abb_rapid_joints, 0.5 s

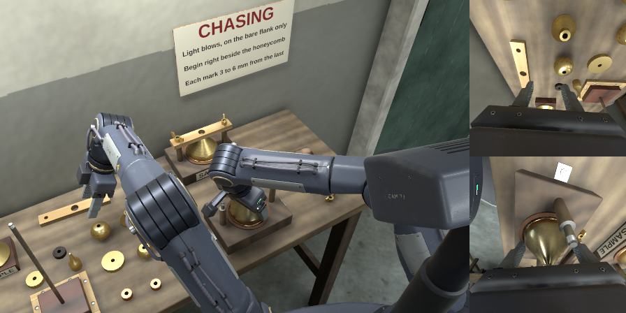R joints -63 51 -6 70 -26 83 113, 383 156 66, 24 -25 -94, 74 67 1, 90. L joints 13 19 -12 77 -42 76 94, 420 538 90, -14 42 -90, -95 -31 0, 55. Torso joints 280. Base. Camera -223 281 869, 69 -10 -72, -14 -99 1
T_ROB_R: MoveAbsJ [-62.6,51.3,-5.5,69.9,-25.6,83.1,112.6], vmax, fine, tool0;
T_ROB_R: g_MoveTo 89.9;
T_ROB_L: MoveAbsJ [12.8,18.6,-11.7,77.3,-42.1,76.5,93.7], vmax, fine, tool0;
T_ROB_L: g_MoveTo 55.2;
Set_torso [280.2];
Set_base [0.0,0.0,0.0];

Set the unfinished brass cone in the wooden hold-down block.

T_ROB_R: MoveAbsJ [-62.8,52.3,-4.3,69.8,-28.1,84.0,114.2], vmax, fine, tool0;
T_ROB_R: g_MoveTo 66.2;
T_ROB_L: MoveAbsJ [12.7,18.7,-11.7,77.2,-42.1,76.7,93.7], vmax, fine, tool0;
Set_base [-0.2,0.2,0.0];
